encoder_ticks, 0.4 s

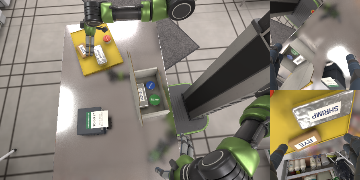R joints 8 14 75 -29 -67 -86, 625 -317 86, 35 18 -92, -5 98 18, 116, tips 0 -67 146, 12 66 147, -12 66 146. L joints 25 -19 131 5 -84 -159, 348 290 202, -5 -34 -94, 76 60 -25, 126, tips 0 75 145, 12 -74 147, -12 -74 147. Torso joints 793. Base. Camera 472 235 764, -7 -34 -94, -98 18 1
2143,2202,2907,1722,1281,1073,116,0,-67,146,12,66,147,-12,66,146,2330,1832,3539,2100,1089,235,126,0,75,145,12,-74,147,-12,-74,147,793,0,0,2048

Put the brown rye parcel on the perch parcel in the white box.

2164,2282,2764,1713,1470,884,116,0,-67,146,12,66,147,-12,66,146,2331,1832,3539,2101,1088,234,126,0,75,145,12,-74,147,-12,-74,147,793,0,0,2048
